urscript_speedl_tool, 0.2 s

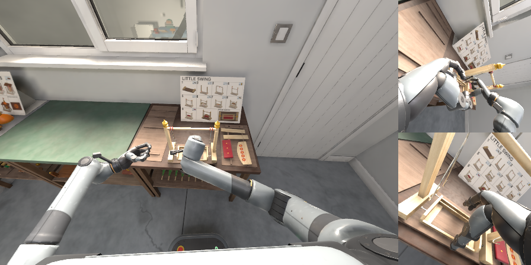R -34 596 415, 0 100 9, 2 -9 100, 93, tips 17 -10 122, 28 100 125, 6 98 126, -13 41 67. L -228 515 345, 99 -16 -3, -9 -34 -94, 17, tips 17 -23 107, 26 -69 109, 6 -44 74, -13 -41 66. Base. Camera 1418, 0 74 67, 100 0 0

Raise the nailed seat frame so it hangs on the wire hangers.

speedl(in_tool([0.000, 0.000, 0.000, 0.00, 0.00, 0.00]), a=5) # right
rq_move(1) # right
set_thumb([-0.001, -0.008, -0.001]) # right
set_index([-0.001, 0.007, -0.003]) # right
set_middle([0.000, 0.018, -0.004]) # right
set_ring([0.000, 0.000, 0.000]) # right
speedl(in_tool([0.000, 0.000, 0.000, 0.00, 0.00, 0.00]), a=5) # left
rq_move(210) # left
set_thumb([0.000, 0.000, 0.000]) # left
set_index([0.000, 0.000, 0.000]) # left
set_middle([0.000, 0.000, 0.000]) # left
set_ring([0.000, 0.000, 0.000]) # left
set_base([0.000, 0.000, 0.00])
